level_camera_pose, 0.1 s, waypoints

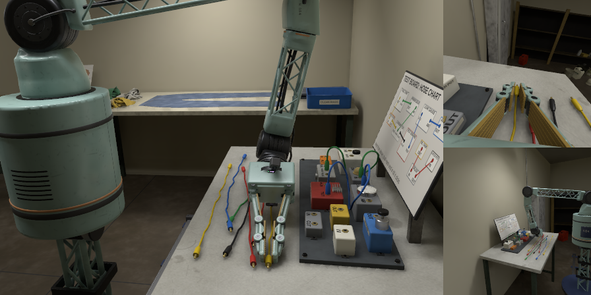R 81 488 740, -15 42 -89, -99 0 16, 13. Base. Camera 501, -2 31 95, 100 5 0
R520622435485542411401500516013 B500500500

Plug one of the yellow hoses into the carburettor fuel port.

R520617435486542410401500515000
